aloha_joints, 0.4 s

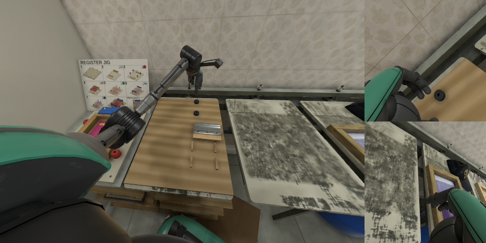R joints 9 41 19 128 43 -93 13, 437 -337 954, 3 -2 -100, 100 -2 3, 96, tips 15 -12 123, 21 106 124, 4 106 125, -13 107 122, -28 104 102. L joints 60 30 -29 80 25 -87 32, 651 301 943, 0 0 -100, -96 -26 0, 40, tips 15 -19 125, 24 -75 125, 6 -74 125, -10 -41 66, -21 -40 60. Torso joints 229. Base. Head 30 38. Camera 120 72 1285, 60 38 -71, 50 -87 -5
[1.053, 0.524, -0.508, 1.404, 0.432, -1.515, 0.558, 0.42, 0.015, -0.019, 0.125, 0.024, -0.075, 0.125, 0.006, -0.074, 0.125, -0.010, -0.041, 0.066, -0.021, -0.040, 0.060, 0.158, 0.719, 0.333, 2.234, 0.755, -1.626, 0.229, 1.00, 0.015, -0.012, 0.123, 0.021, 0.106, 0.124, 0.004, 0.106, 0.125, -0.013, 0.107, 0.122, -0.028, 0.104, 0.102, 0.229, 0.000, 0.000, 0.000, 0.524, 0.663]

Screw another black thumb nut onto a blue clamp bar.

[1.051, 0.527, -0.506, 1.406, 0.434, -1.513, 0.558, 0.42, 0.015, -0.019, 0.125, 0.024, -0.075, 0.125, 0.006, -0.074, 0.125, -0.010, -0.040, 0.065, -0.021, -0.040, 0.059, 0.160, 0.720, 0.330, 2.236, 0.754, -1.628, 0.232, 1.00, 0.015, -0.012, 0.123, 0.021, 0.106, 0.124, 0.004, 0.106, 0.125, -0.013, 0.107, 0.122, -0.028, 0.104, 0.102, 0.229, 0.000, 0.001, -0.011, 0.525, 0.663]
